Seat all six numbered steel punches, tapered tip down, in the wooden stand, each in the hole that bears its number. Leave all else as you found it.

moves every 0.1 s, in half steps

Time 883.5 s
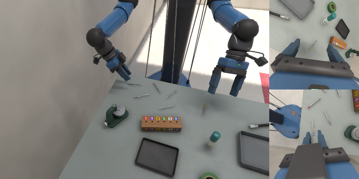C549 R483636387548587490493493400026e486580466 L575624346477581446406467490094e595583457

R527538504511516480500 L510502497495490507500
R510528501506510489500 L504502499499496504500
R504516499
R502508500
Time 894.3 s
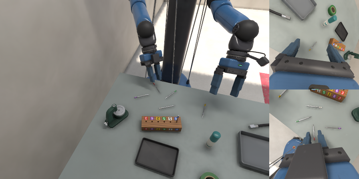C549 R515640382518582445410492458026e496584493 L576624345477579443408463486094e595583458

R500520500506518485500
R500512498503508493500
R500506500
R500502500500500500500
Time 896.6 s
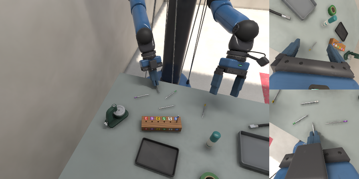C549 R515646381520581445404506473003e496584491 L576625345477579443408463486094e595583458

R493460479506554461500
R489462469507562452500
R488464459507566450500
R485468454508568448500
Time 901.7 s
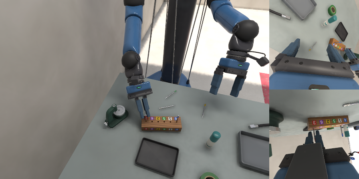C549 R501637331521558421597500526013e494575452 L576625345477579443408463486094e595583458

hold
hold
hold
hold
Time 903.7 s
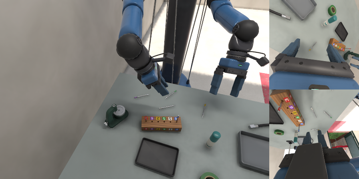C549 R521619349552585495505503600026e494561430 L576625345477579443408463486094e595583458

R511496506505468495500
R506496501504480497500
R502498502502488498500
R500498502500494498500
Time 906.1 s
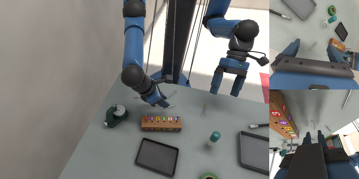C549 R523642350554583511481499598026e494576422 L576624345477579443408463486094e594607453

R500512500e500514500 L500502500
Re500506500
hold
hold
hold
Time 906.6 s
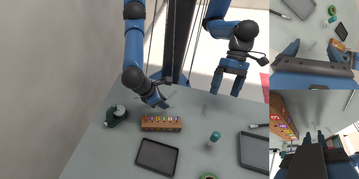C549 R523643350554583511481500598026e494578422 L576624345477579443408463486094e594608453

R500520502500498500500
R500538502
R500532502
R500514500498500500500
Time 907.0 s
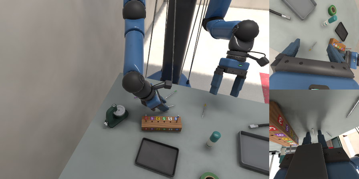C549 R523649351555583511480499598026e494575420 L576625345477579443408463486094e594608453

R500506500
hold
hold
R498506500500500500474 L500500498
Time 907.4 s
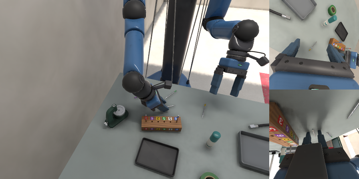C549 R523649350555583511481500598026e494575420 L576625346477579443408463486094e594608453

hold
hold
R500506500
hold
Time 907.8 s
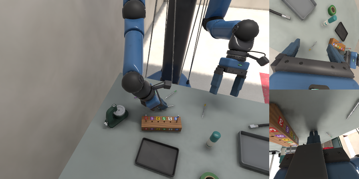C549 R523649351555583511481500598003e493575420 L576624346477579443408463486094e594608453

hold
hold
hold
R502498502498498500500
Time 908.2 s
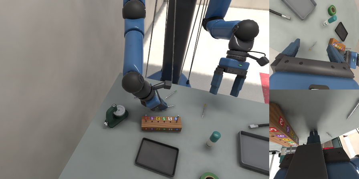C549 R523649350555583511480500598003e494575420 L576624345477579443408463486094e594608452

R502488500494496501500
R501474496482492501500
R500464498472484500500
R499460496458476502500
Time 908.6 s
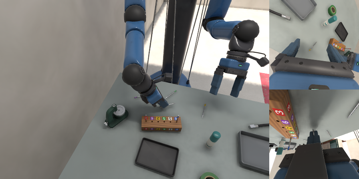C549 R523643350553585501471517594003e494583427 L576625345477579443408463486094e594608452

R500458488448470506500
R501462482443466511500
R503466477439464513500
R502468475440464517500
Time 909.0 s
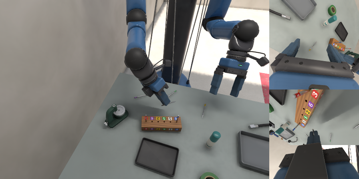C549 R523635345549584477446550567003e495592438 L576625345477579443408463486094e594608453

R500470474441464523500
R502474473441466527500
R502478473442466531500
R502480471444468535500
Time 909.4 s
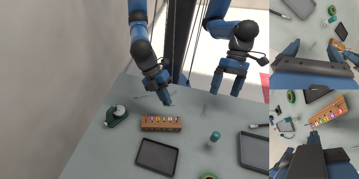C549 R523629339541578452421556524003e497597446 L576624345477579443408463486094e594608452

R502482471447470538500
R502486473448472542500
R502490475450474544500
R503494477454478545500
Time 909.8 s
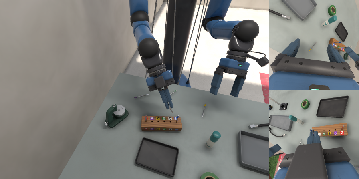C549 R524626333529566431405529488003e499600452 L576625345477579443408463486094e594608452

R501500480462482542500
R502506486470486533500
R502510490479490523500
R503508491488496516500
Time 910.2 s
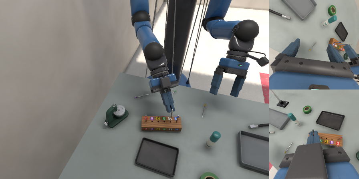C549 R525628330522557421403503475003e501602456 L576625345477579443408463486094e594608452

R501506496493498509500
R500502498
hold
hold
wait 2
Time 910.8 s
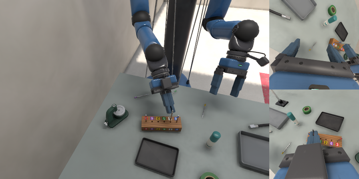C549 R525628330522556420403500474003e501602456 L576625345477579443408463486094e594608453

R500504500
R500508500
R500510500
R500512500
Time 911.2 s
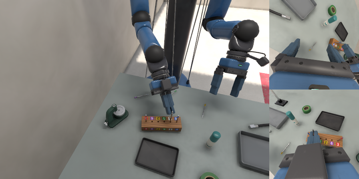C549 R525630330522556420403500474003e501602456 L576625345477579443408463486094e594608453

R500516500
R500518500
R500520502
R500520502
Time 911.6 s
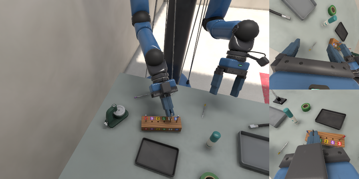C549 R525634330522556420403500474003e501602456 L576625345477579443408463486094e594608453

R500518500
R500514500
R500506500
hold
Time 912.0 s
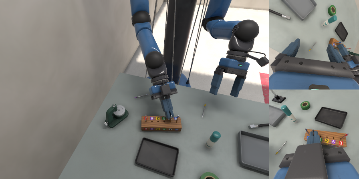C549 R525637330522556420403500474003e501602456 L576625345477579443408463486094e594608453

hold
R500500500500500500510
hold
hold
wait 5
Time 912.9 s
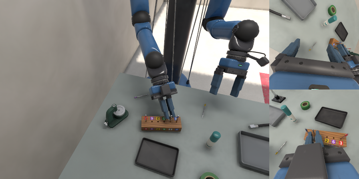C549 R525637329522556420403500474013e501602456 L576625345477579443408463486094e594608453

R499490508
R495478521502500500500
R491468534504500501500
R489460546507500503527
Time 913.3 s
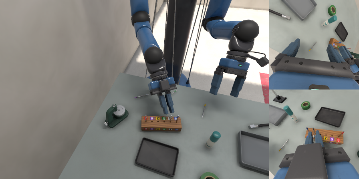C549 R523633334521557421403500474013e500603460 L576625345477579443408463486094e594608452

R485462559509500503500
R482466567510500502500
R482474569514500502500
R485480563515500504500
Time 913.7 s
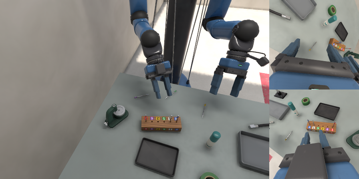C549 R520625348520564426403500474040e499606469 L576625345477579443408463486094e594608453

R487488550513500504500
R491494538510500502500
R495496521509500503500
R497498509
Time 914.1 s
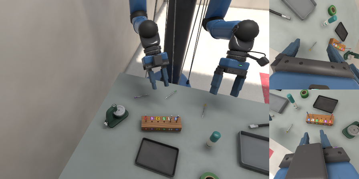C549 R517623357518570431403500474040e498607473 L576624345477579443408463486094e594608452

hold
hold
R492500503507504491486
R484502504515510480500
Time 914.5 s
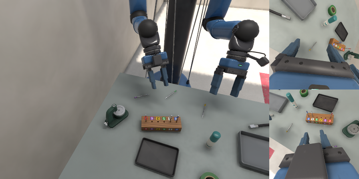C549 R517623357519571433403503476040e498607472 L576625345477579443408463486094e594608452

R477504506526518468500
R473506508533526461500
R471508510540530458500
R469510511546532455500
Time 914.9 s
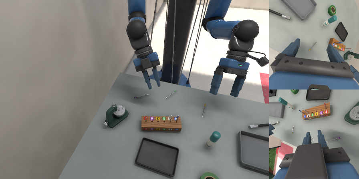C549 R511625359530579447406534498026e496605466 L576625345477579443408463486094e594608453

R468514513548536458500
R466516515551536462500
R468516515551536464500
R470518515554538468500
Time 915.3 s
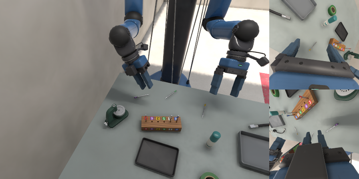C549 R504628362543585468425553540026e491602456 L576625345477579443408463486094e594608453

R470520515557538473500
R472522514557538477500
R476526514560538481500
R478528513558536485500
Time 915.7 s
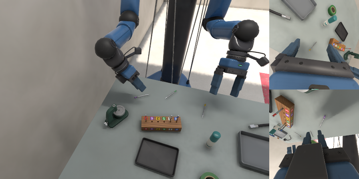C549 R498633365552585489449541576026e485596446 L576625345477579443408463486094e594608453

R483528511553532490500
R491530507547528493500
R497528505538520496500
R499524504524512500500
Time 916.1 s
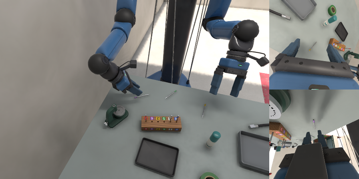C549 R495639367558581510472509595026e482590437 L576625345477579443408463486094e594608453

R500518502512508500500
R502512502506504501500
hold
R500500500500500500500
